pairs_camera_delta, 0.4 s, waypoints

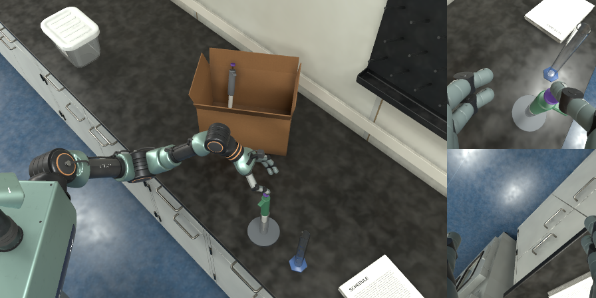R 108 608 1193, 4 57 82, 4 -82 57, 126, tips 0 -75 146, 12 74 147, -12 74 147. L 146 100 1483, 70 56 44, -30 79 -54, 61, tips 0 40 146, 12 -38 147, -12 -38 147. Camera 1594, -4 -57 -82

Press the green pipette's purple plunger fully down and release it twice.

R: position x=+0 y=+0 z=+0 | L: position x=+1 y=+14 z=+19 grip=-1 thumb thumb_x=+0 thumb_y=-1 thumb_z=+0 index index_x=+0 index_y=+0 index_z=+0
